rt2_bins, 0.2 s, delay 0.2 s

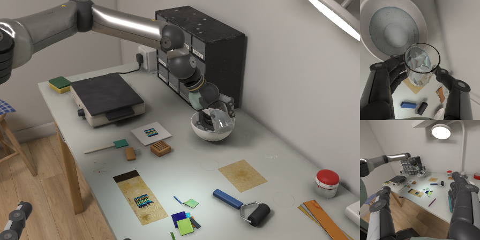R 475 -115 383, 9 99 -7, 98 -10 -19, 126, tips 0 -75 145, 23 74 147, 0 74 147, -23 74 147. L 533 624 122, 45 29 -85, 85 17 51, 52, tips 0 36 145, 23 -30 146, 0 -34 146, -23 -33 146. Camera 703 -391 768, -24 81 -54, 96 28 0

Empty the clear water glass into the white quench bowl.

0 128 128 128 128 128 128 0 128 128 128 128 128 128 128 128 128 128 128 128 131 132 127 115 117 145 180 128 128 128 128 128 128 128 128 128 128 128 128
